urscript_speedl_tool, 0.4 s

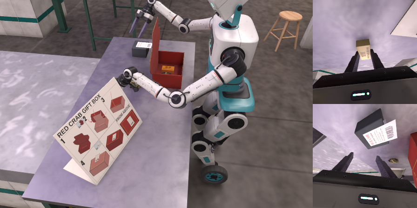R -153 823 1619, -47 77 -44, 68 0 -73, 90. L -294 959 1069, -61 79 9, -15 0 -99, 41. Base. Camera 981, 0 69 73, 100 0 0

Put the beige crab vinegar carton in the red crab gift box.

speedl(in_tool([0.000, 0.000, 0.000, 0.00, 0.00, 0.00]), a=5) # right
rq_move(76) # right
speedl(in_tool([-0.020, 0.000, -0.029, 0.00, 0.00, 0.00]), a=5) # left
rq_move(192) # left
set_base([0.000, 0.000, 0.000])
